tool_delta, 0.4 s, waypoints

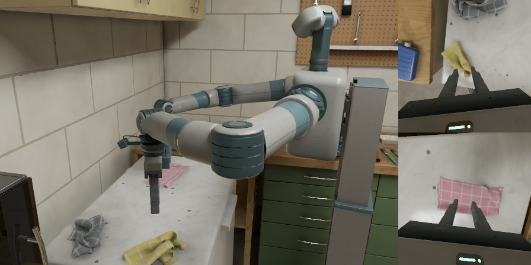R -151 594 1403, 0 100 0, 41 0 91, 42. L -127 504 867, 0 100 0, -10 0 99, 39. Base. Camera 665, 0 30 95, 100 -1 0

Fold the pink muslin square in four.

R499452513500501500500 L500500500 B500500500
